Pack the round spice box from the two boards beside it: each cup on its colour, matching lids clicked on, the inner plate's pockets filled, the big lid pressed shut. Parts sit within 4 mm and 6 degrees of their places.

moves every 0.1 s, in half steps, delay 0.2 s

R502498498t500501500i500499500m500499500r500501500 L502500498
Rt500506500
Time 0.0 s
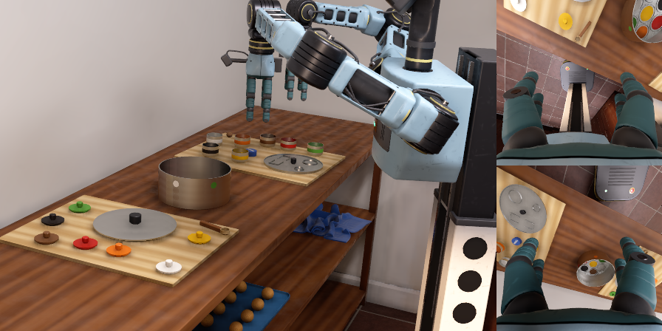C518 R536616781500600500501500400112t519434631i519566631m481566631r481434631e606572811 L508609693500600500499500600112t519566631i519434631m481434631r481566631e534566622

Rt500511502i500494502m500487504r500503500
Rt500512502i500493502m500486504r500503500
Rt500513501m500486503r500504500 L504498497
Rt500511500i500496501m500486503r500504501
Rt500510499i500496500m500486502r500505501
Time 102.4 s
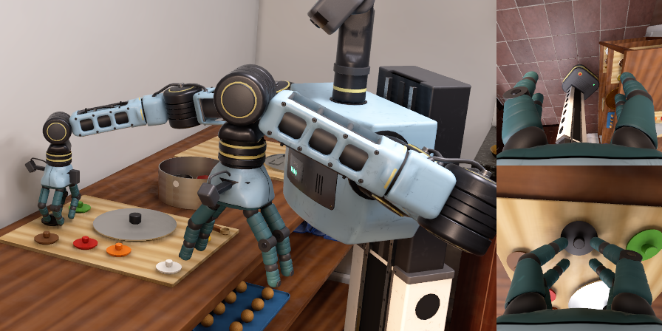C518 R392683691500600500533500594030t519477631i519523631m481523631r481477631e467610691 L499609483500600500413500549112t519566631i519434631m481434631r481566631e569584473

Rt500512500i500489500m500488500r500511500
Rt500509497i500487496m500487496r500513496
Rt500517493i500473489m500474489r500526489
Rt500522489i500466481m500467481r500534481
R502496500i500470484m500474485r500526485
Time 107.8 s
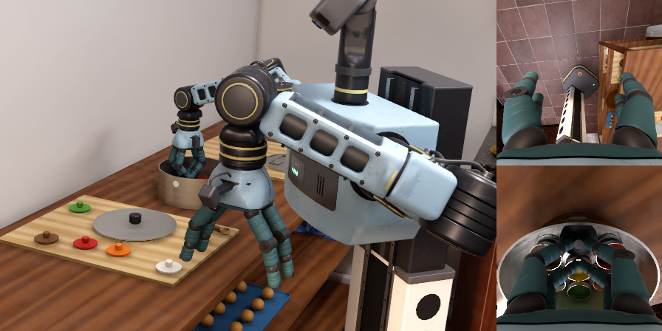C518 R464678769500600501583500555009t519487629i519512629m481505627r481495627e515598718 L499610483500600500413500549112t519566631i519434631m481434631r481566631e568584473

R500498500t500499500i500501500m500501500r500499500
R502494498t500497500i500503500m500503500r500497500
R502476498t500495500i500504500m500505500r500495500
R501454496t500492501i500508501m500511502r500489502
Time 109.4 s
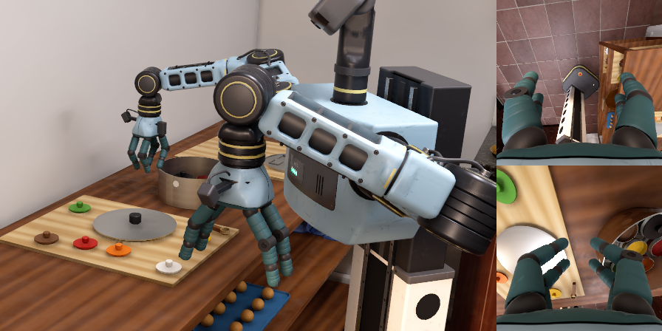C518 R439661732500600501553499585029t519477631i519523631m481523631r481477631e514591718 L499609483500600500413500549112t519566631i519434631m481434631r481566631e568584473

R418528370498456500500
R418528370498458502500
R418528370498458502500
R416528371498458502500
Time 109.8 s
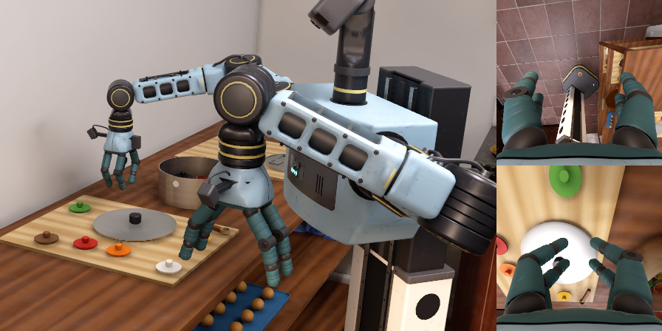C518 R424666710501600500530500595029t519477631i519523631m481523631r481477631e500595715 L499609483500600500413500549112t519566631i519434631m481434631r481566631e568584473

R416528371500458502500
R417528373500458502500e399530432
R422526378500460502500e410528426
R427522389500464502500
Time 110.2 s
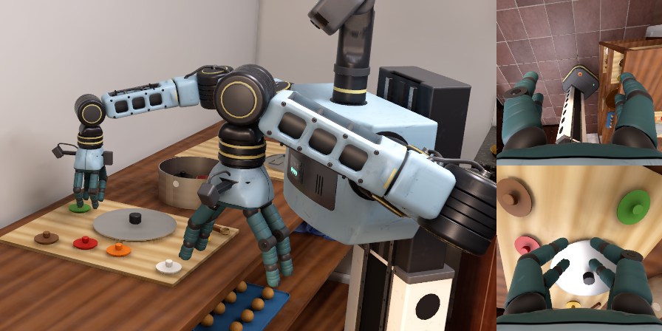C518 R410672688501600500506500600029t519477631i519523631m481523631r481477631e484601708 L499609483500600500413500549112t519566631i519434631m481434631r481566631e569584473

R445516411500472502500
R460512435500480502500
R479506465500488502500
hold
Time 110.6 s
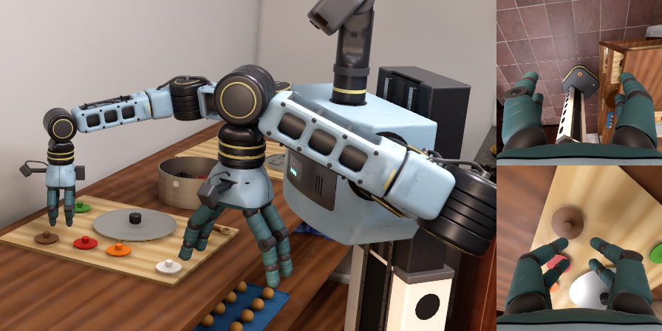C518 R398676670501600500486500599029t519477631i519523631m481523631r481477631e470606695 L499609483500600500413500549112t519566631i519434631m481434631r481566631e569584473

hold
hold
hold
R500514498
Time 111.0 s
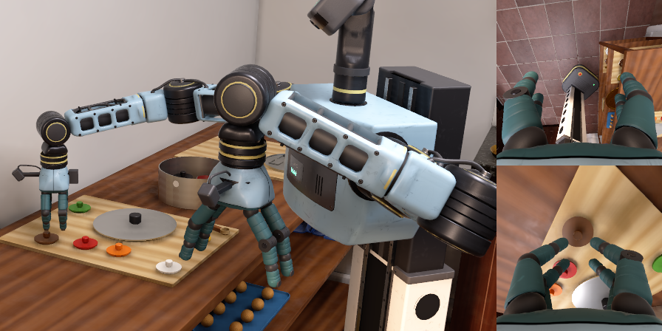C518 R396676667501600500482500598029t519477631i519523631m481523631r481477631e467607691 L499609483500600500413500549112t519566631i519434631m481434631r481566631e569584473

R499528496498500502500
R501536496
R502534500
R502522502
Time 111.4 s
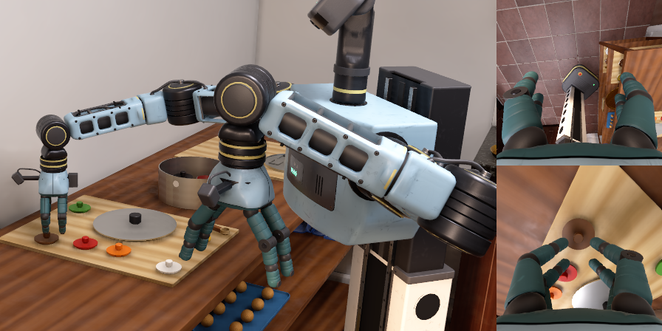C518 R395679666500600500482500598029t519477631i519523631m481523631r481477631e466608691 L499609483500600500413500549112t519566631i519434631m481434631r481566631e569584473

hold
hold
hold
Rt500505500i500495500m500495500r500506499
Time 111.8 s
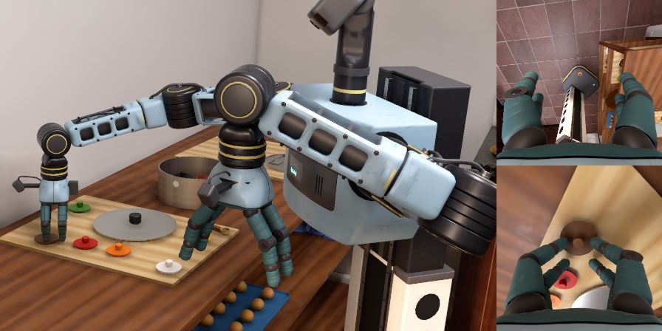C518 R395683666500600500482500598029t519477631i519523631m481523631r481477631e466609690 L499609483500600500413500549112t519566631i519434631m481434631r481566631e569584473

Rt500511500i500489500m500489500r500511499
Rt500503500i500497500m500497500r500504499
Rt500508497i500486495m500486495r500515495
Rt500504500i500496500m500495500r500504500
Rt500501501i500500501m500497501r500502501
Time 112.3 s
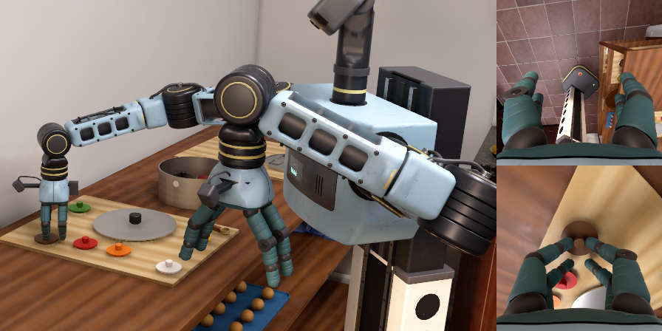C518 R395683666500600500482500598016t519484631i519516631m481516631r481484630e466609690 L499609483500600500413500549112t519566631i519434631m481434631r481566631e569584473

Rt500501499i500496499m500499500r500500501
Rt500510495i500482491m500486493r500514493
Rt500517491i500471484m500475485r500525485
R502498500t500518492i500472484m500477486r500523486
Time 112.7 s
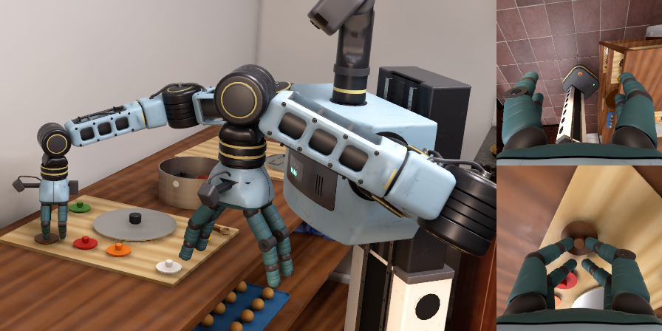C518 R395683666500600500482500598012t519485630i519514631m481510630r481489630e466609690 L499609483500600500413500549112t519566631i519434631m481434631r481566631e569584473

R502494502t500518491i500472484m500479487r500521487
R510480511t500520491i500470483m500478486r500523486
R520464525
R540456555500502500500
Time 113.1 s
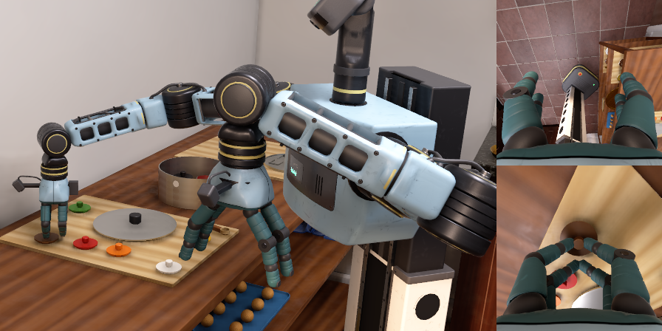C518 R395683667500600500482500598009t519487629i519512630m481505627r481495627e466609690 L499609483500600500413500549112t519566631i519434631m481434631r481566631e569584473

R559456584500504500500t500519491i500470482r500522486
R576462608t500518491i500471483m500479487r500521487
R587464623500504498500
R590464628500504498500t500517492i500472484m500480488r500520488
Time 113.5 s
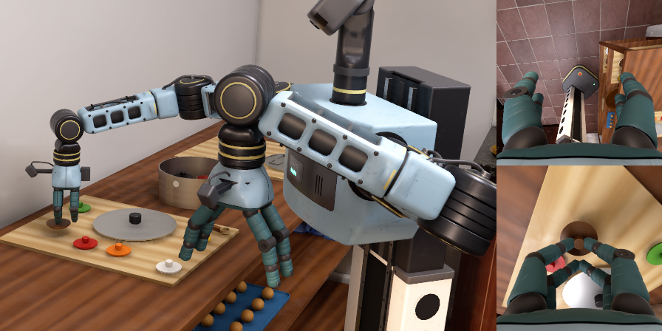C518 R402676676499600500483500599009t518487629i519512630m481505627r481495627e473606698 L499609483500600500413500549112t519566631i519434631m481434631r481566631e569584473

R592464630500506498500m500481488
R592464630i500473484r500519488
R592464630500504498500e597470540
R592464630500504498500i500473485m500481489e591472529
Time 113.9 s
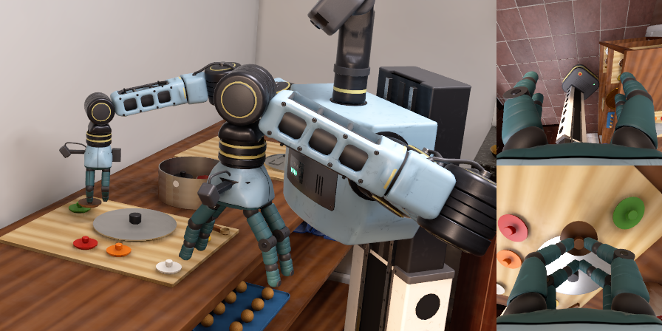C518 R417670698499600500486500599009t518487629i519513630m481505627r481495627e489599711 L499609483500600500413500549112t519566631i519434631m481434631r481566631e569584473

R592464630500506498500e586474522
R594464630e579474515
R594464630500506498500e574480509
R592470630e566490507
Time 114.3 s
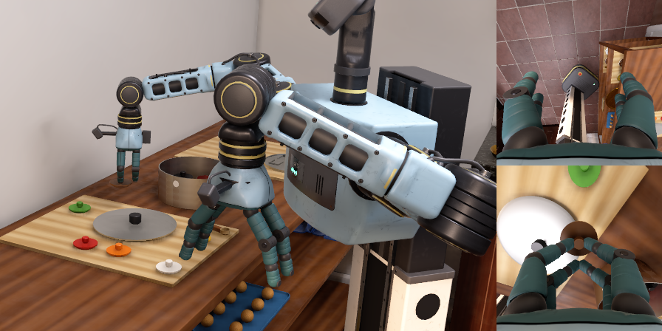C518 R432664720499600500489500599009t518487629i519513630m481505627r481495627e506594717 L499609483500600500413500549112t519566631i519434631m481434631r481566631e569584473

R592480630500504500500e553494504
R587494625502504500500
R581504613502504500500t500516493r500519489
R566508591502504498500
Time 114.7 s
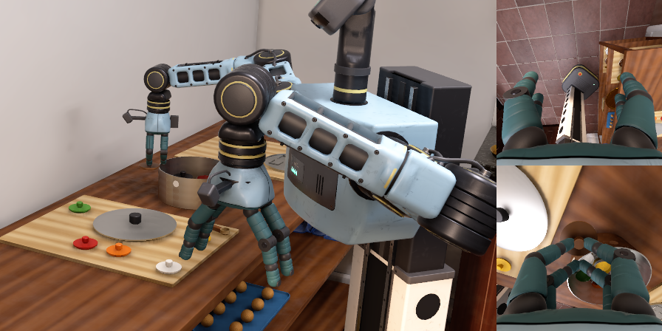C518 R447660743499600499491501600009t518487629i519513630m481505627r481495627e518591718 L499609483500600500413500549112t519566631i519434631m481434631r481566631e568584473

R548506566
R528504538502502500500
hold
hold
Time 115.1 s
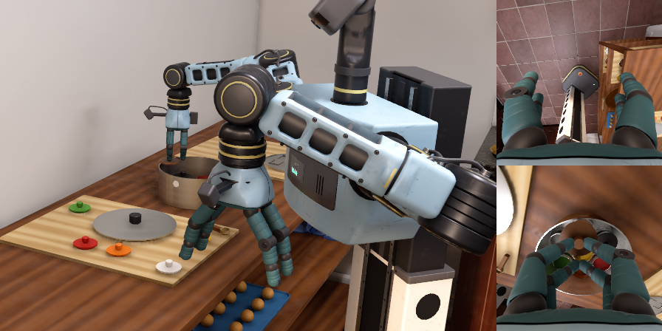C518 R458661758500600499493501600009t518487630i519512630m481505627r481495628e521591718 L499609483500600500413500549112t519566631i519434631m481434631r481566631e568584473

hold
hold
R502512500501500492500t500515493i500474485m500482489r500518489
R502528498502500484500
R500546498503500477500
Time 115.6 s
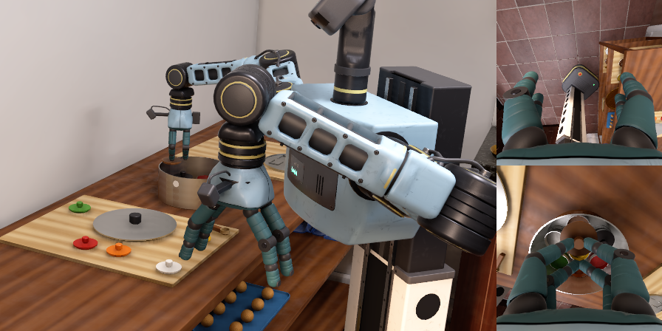C518 R459661759500600500493500600009t518487630i519512630m481505627r481495628e522591718 L499609483500600500413500549112t519566631i519434631m481434631r481566631e568584473

R498556498503500477500
R498554500502500484500
R500544500
R502532500502500498500
